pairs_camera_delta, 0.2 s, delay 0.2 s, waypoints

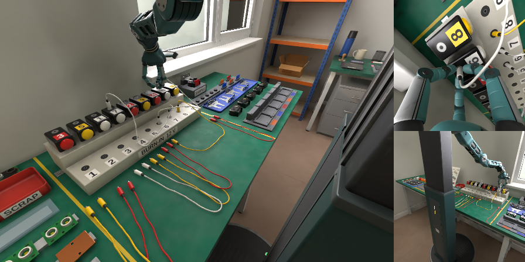R -179 -207 806, -1 82 57, -18 56 -81, 17, tips 0 -17 151, 15 9 152, -14 8 150. Base. Camera 442, 2 -82 -58

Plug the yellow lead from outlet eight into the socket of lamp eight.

position x=+5 y=-36 z=-31 rotation rx=+0.6 ry=+0.4 rz=-0.5 grip=+7 thumb thumb_x=+0 thumb_y=-3 thumb_z=+1 index index_x=+2 index_y=+1 index_z=+0 middle middle_x=-3 middle_y=+1 middle_z=+2 | base forward=-1 left=+0 turn_left=+0.0
